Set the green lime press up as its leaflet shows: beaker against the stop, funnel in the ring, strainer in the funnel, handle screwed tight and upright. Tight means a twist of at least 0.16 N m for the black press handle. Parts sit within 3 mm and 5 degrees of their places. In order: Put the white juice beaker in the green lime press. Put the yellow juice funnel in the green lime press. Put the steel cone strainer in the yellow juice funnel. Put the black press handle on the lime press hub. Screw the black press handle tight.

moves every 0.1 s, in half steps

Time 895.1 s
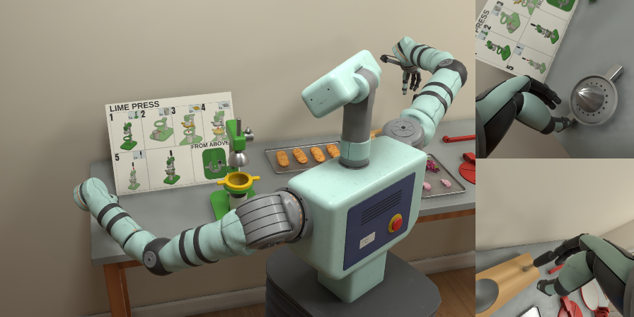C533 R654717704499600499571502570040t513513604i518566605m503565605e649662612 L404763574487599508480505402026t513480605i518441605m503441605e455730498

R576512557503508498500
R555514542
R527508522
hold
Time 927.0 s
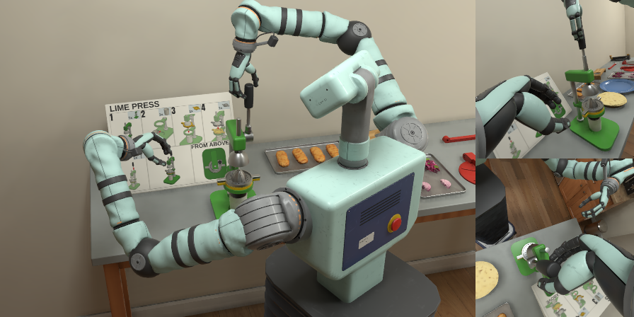C533 R507669603534589531435546440035t513516604i517563605m503564605e577633605 L451700563562577516482534408027t512481604i518441605m504441605e449724491

R509498496500382500500i501500500
R511498498500382500500
R512498499500384500500
R510498500500382500500
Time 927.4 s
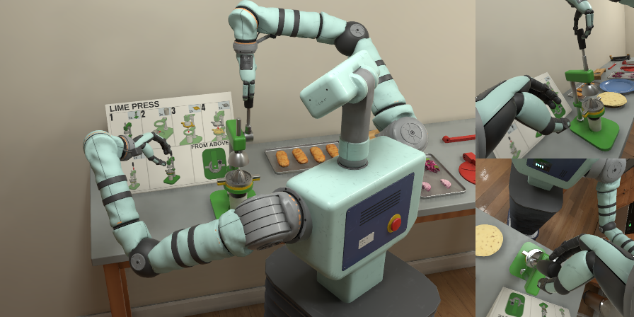C533 R507669603497589546506546412035t513516604i518563606m503564605e575633604 L451700563562577516482534408027t512481604i518441605m504441605e449724491

R511498502500382500500
R509496503500384500500
R508496504500384500500t500499500i499500500
R508498504502382499500
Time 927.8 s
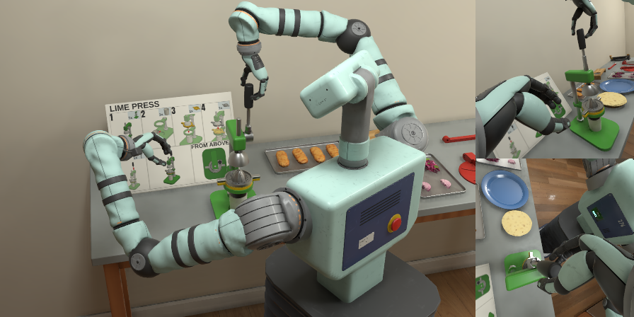C533 R507669603462589526573546449036t513516604i518563605m503564605e576631603 L451700563562577516482534408027t512481604i518441605m504441605e449724491

R506498505501382502500
R505498507500382500500
R503496508500382500500
R502496506500382500500
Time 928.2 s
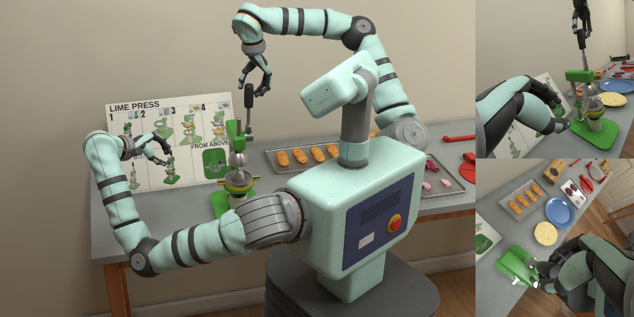C533 R507669603456589486585546525036t513515604i517563605m503564605e578628601 L451700563562577516482534408027t512481604i518441605m504441605e449724491

R499498506500382500500
R498498504501382502500
R497496502501384502500t500503500i500497500m500497500
R498496501500384500500t500505500i500494500m500495500
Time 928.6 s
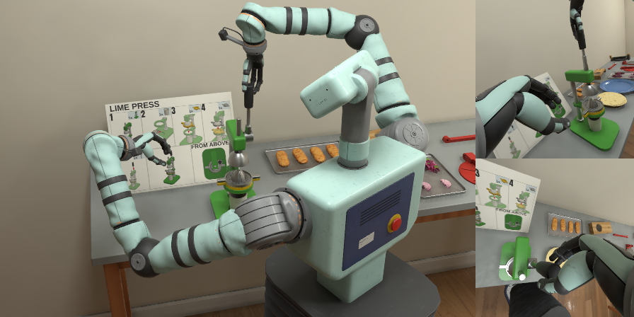C533 R506669603483589457533546582033t513516604i517562605m503562605e581628602 L451700563562577516482534408027t512481604i518441605m504441605e449724491

R497498499500392500500m500495500
R500498500498432501500t500504500i500495500m500495500
R503498498498476501500t500502500i500498500m500499500
Rt500508498i500494498m500499499
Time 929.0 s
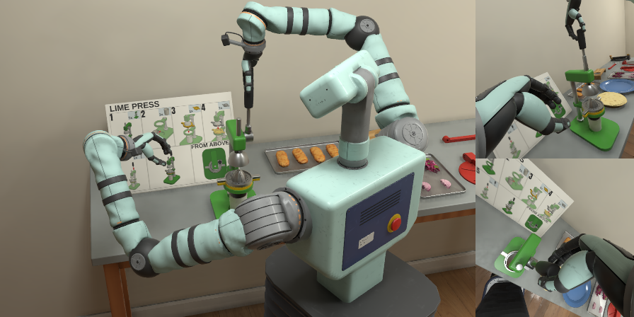C533 R506670603502588453497547588027t514519605i517558606m503559605e581629604 L451700563562577516482534408027t512481604i518441605m504441605e449724491

R504496499t500513497i500491498m501497499
Ri500491498m501496499
Rt499513497i500490498m501495499
Rt499514496i500489497m500494498
hold
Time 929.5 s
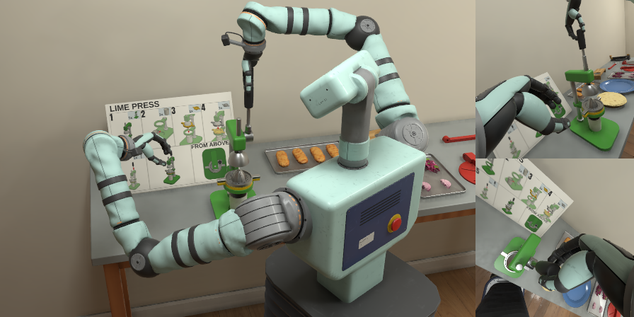C533 R506669603502589454497546589025t514520604i518557606m503559605e581629604 L451700563562577516482534408027t512481604i518441605m504441605e449724491

Ri499490497
Rt499509498i499494499m500496499
Rt500509498
Ri499493498
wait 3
R507496500500508500500
R510496500500550500500
